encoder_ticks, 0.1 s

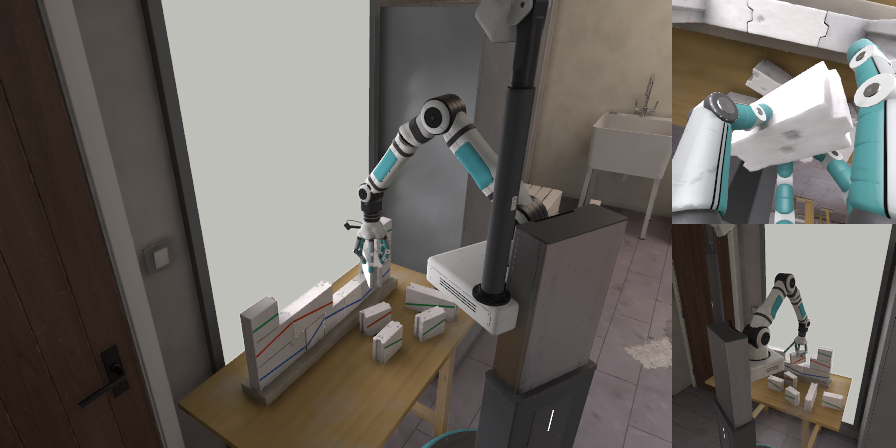R joints -20 40 104 7 43 119, 517 187 271, -15 4 -99, -27 -96 0, 45, tips 0 -31 145, 89 -29 145, 17 25 145, -17 25 146, -100 -33 140. Torso joints 836. Base. Camera -742 904 1141, 81 -37 -45, -43 -90 -3
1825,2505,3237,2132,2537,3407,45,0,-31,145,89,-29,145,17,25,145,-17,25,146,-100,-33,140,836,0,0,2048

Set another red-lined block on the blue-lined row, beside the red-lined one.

1797,2544,3173,2218,2552,3638,30,0,-3,130,90,-29,145,12,3,135,-10,1,135,-101,-33,140,836,0,0,2048
